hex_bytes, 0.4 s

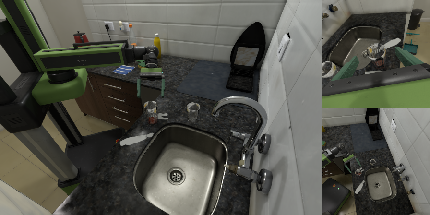R -77 437 635, -4 56 -83, -100 0 5, 110. Camera 1408, -3 63 77, 100 5 0

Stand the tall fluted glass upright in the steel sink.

75A7FF9CB804604809000
